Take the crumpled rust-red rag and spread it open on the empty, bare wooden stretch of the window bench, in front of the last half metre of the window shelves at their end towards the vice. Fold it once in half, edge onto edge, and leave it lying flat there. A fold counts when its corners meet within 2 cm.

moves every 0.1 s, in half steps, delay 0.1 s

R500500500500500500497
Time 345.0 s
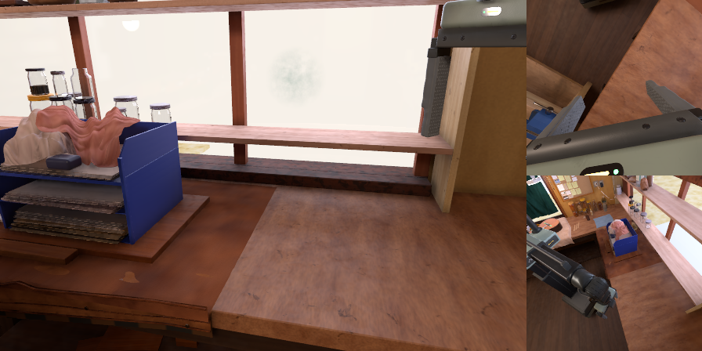C520 R561529350500600500449500586110e538462339

R491500515500498500500
R476500537500494500491
R456500565500490500500
R438500591500488500484
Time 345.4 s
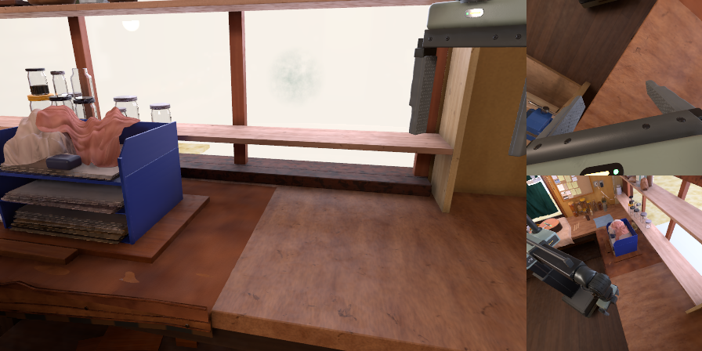C520 R556529358500600500445500584101e534462346

R428500602500486500500
R425500604500484500494
R421500602501484502500
R420500601501484502493
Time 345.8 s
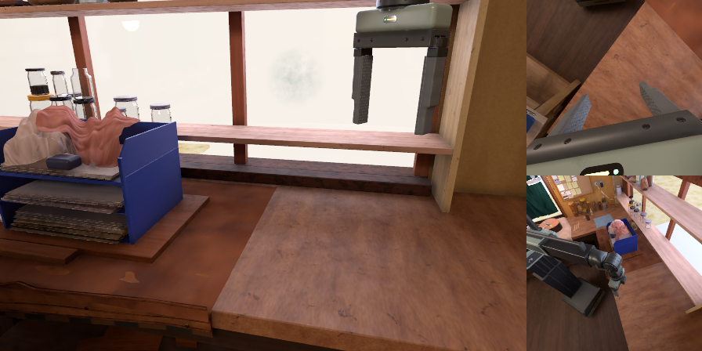C520 R540529381500600499436501577088e519462366

R420500601500484500500
R417500600500484500494
R414500595501484502500
R411500590503484501494
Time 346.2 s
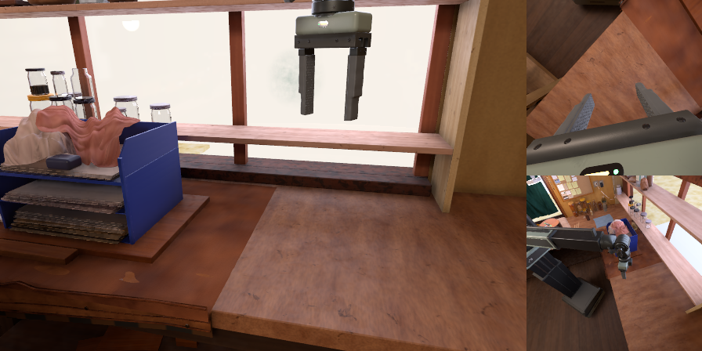C520 R521529403501600499427501568075e504462385

R406500586503484501500
R400500580501484502494
R394500575501484502500
R393500570501484502493
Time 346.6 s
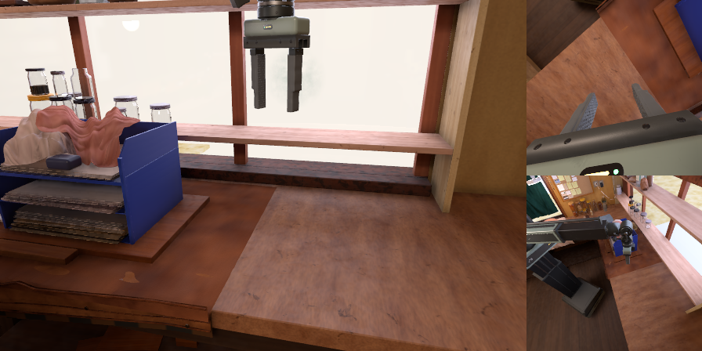C520 R500529421501600500419501559063e485462401

R391500567501484502500
R389500564501484502494
R387500560500484500500
R385500559500484500493
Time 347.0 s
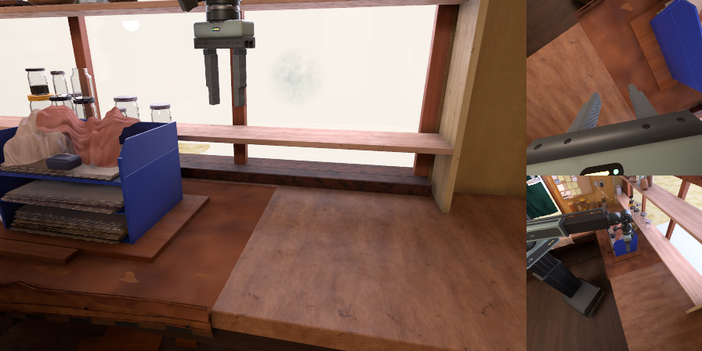C520 R475529435501600500413501548050e463462413

R383500555501484502500
R383500551501484502494
R381500545501484502500
R379500539501486502494
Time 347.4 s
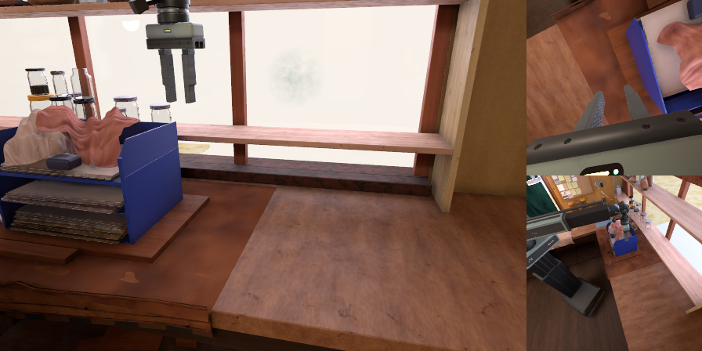C520 R449529447501600500407501537037e441462423

R377500535501486502500
R375500532501484502497
R391500524501486502500
R417500516500490500500
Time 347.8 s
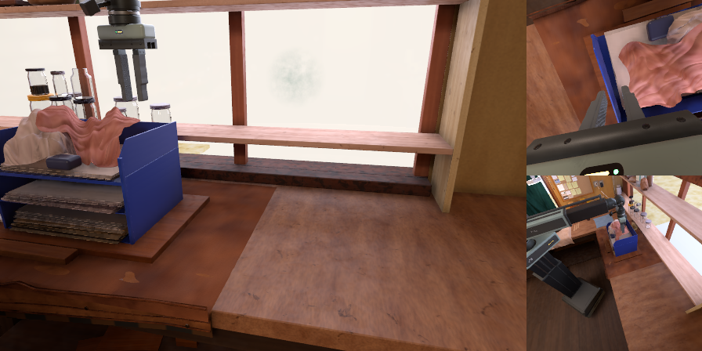C520 R423529454501600500404501527028e418462429

R451500509498494501500
R481500503499498503500
R498500501
hold
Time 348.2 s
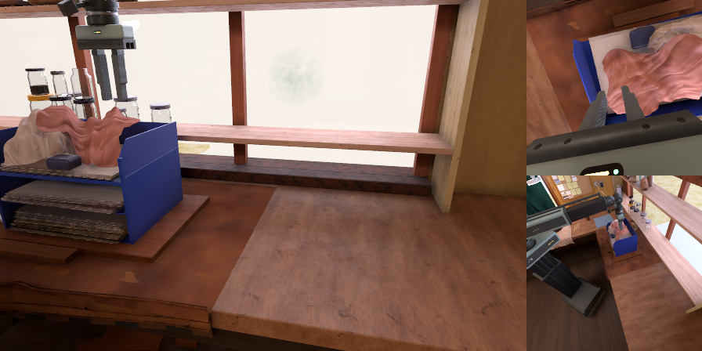C520 R417529455500600500403500525028e413462431

hold
R500504500
R502514499e500516500
R502530499e500530500
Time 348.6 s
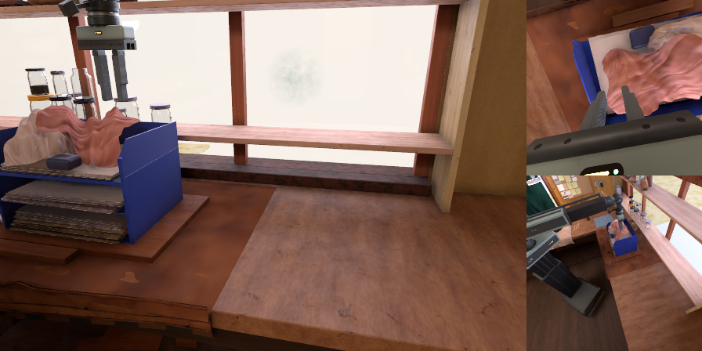C520 R417530455500600500403500525028e413463430

R500544500e500540500
R500554500e500544500
R500556500e500544500
R500556500e500544500
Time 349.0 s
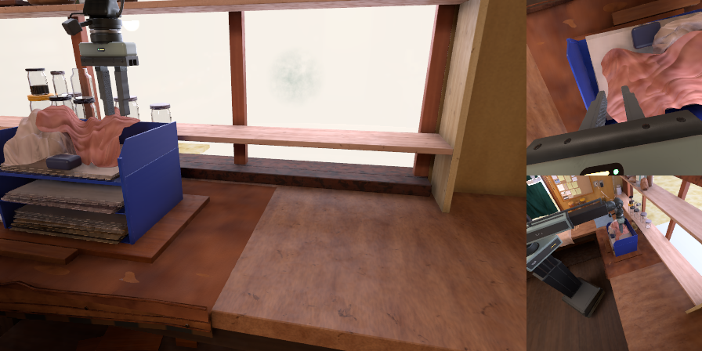C520 R417540455500600500403500525028e413473430

R500556500e500544500
R500556500e500544500
R500556500e500544500
R500556500e500544500
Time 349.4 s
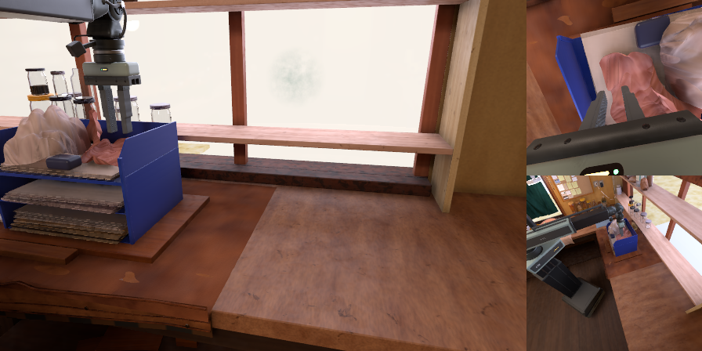C520 R417550455500600500403500525028e413483430

R500552500e500544500
R500542500e500542500
R500526500e500526500
hold
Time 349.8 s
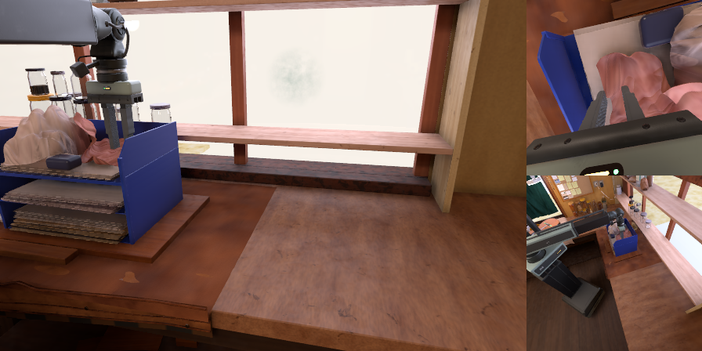C520 R417558455500600500403500525028e413491430

hold
hold
hold
hold
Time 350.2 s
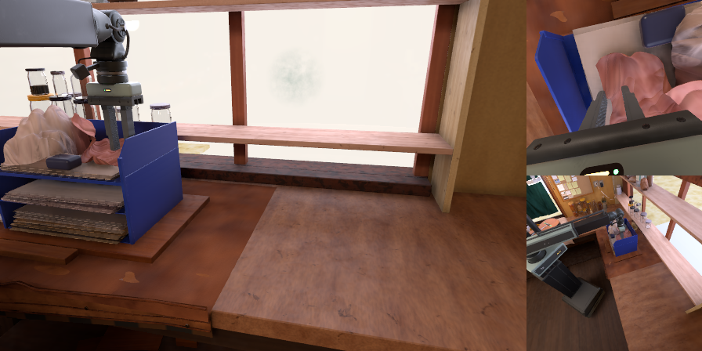C520 R417558455500600500403500525028e413491430

hold
hold
hold
R514500500
R526500500
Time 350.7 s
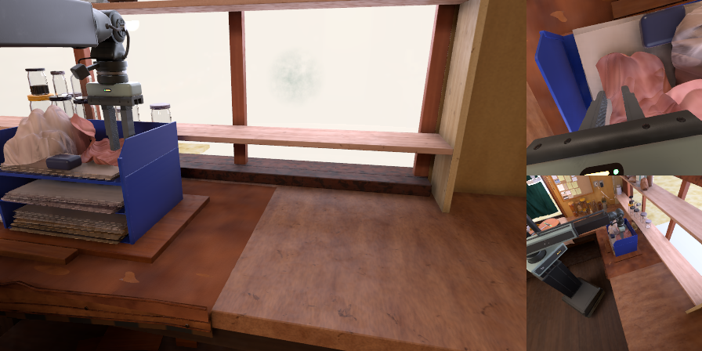C520 R417558455500600500403500525028e414491431

R522500500
hold
hold
hold
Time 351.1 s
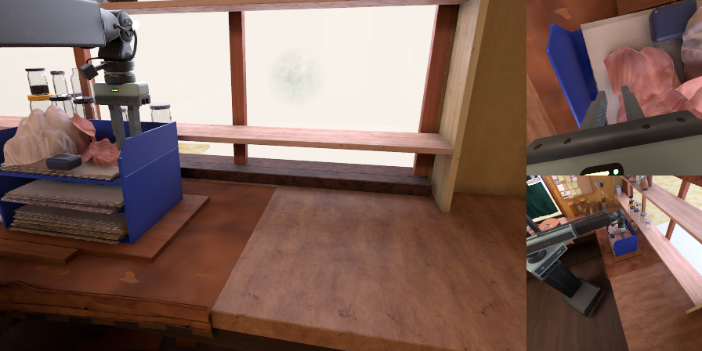C520 R421558455500600500403500525028e416491431

hold
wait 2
R500502500
R500504500
R500506500
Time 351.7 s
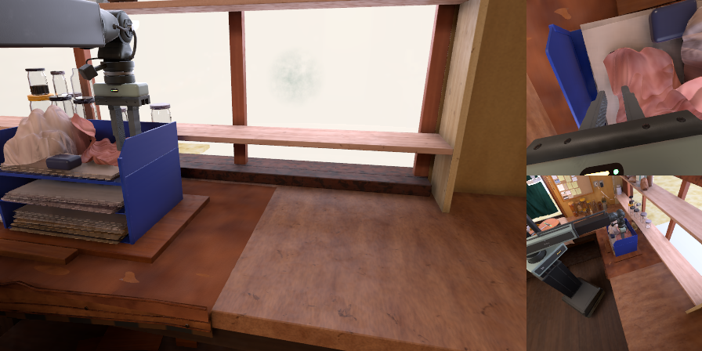C520 R421558455500600500403500525028e416491431

R500506500
R500506500
R500508500
R500508500
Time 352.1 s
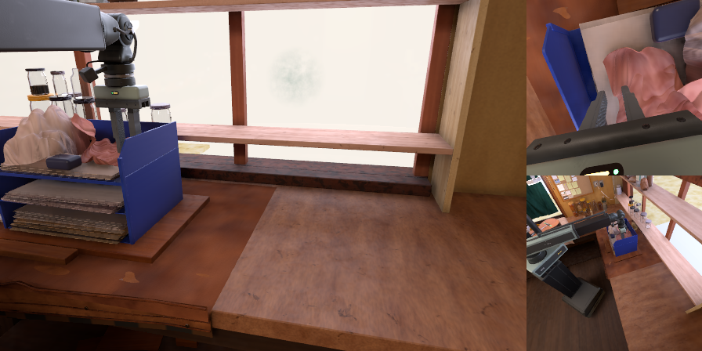C520 R421560455500600500403500525028e416493431

R500510500
R499510498
R499510498
R500508500
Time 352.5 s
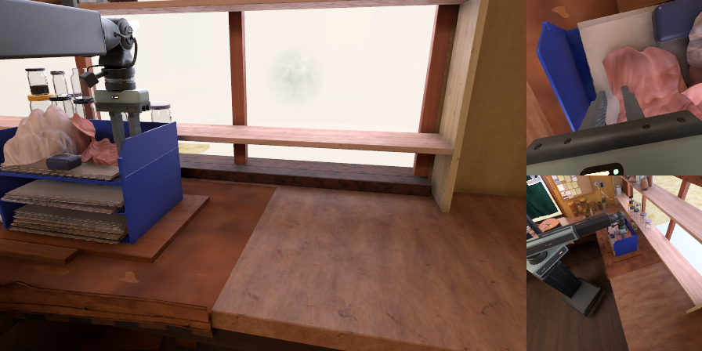C520 R421562455500600500403500525028e416495430

R500508500
R500508500
R500508500
R500500500e500498500
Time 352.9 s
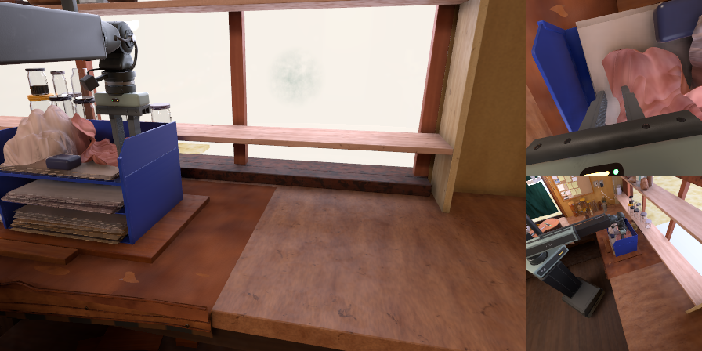C520 R420563455499600501403499525028e416497431

hold
hold
hold
hold
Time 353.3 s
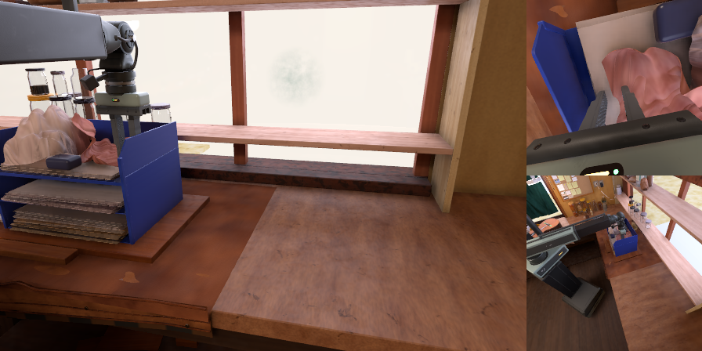C520 R420563455499600500403499525028e416496430

R500500500499500498472
hold
hold
hold
R503500501
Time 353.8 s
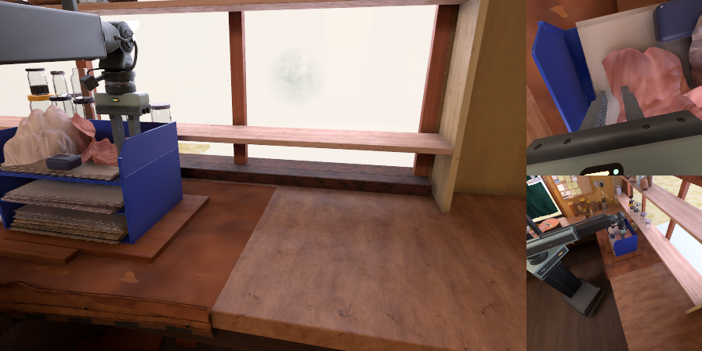C520 R420563455500600500403500525003e416496430

hold
hold
hold
hold
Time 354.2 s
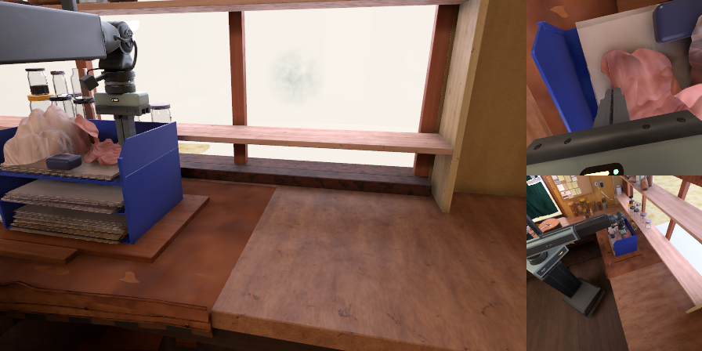C520 R420563455500600500403500525002e416496430

R499498503507500514500
R495494503516500528500
R495480503527500545500
R494458502535500556500
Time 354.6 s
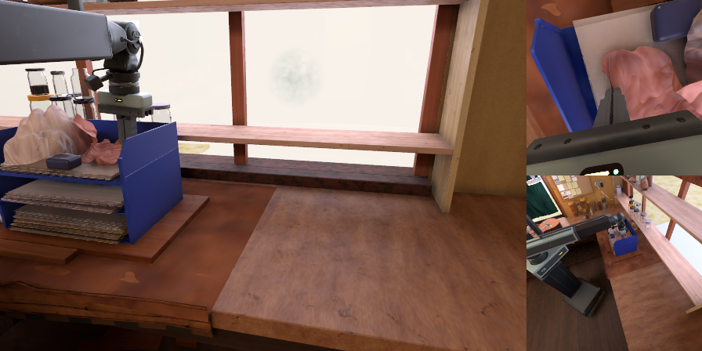C520 R419562455486599508404484524002e426496424

R500434500539500563500
R504414499543502562500
R508392497547502560500
R511374495547504557500
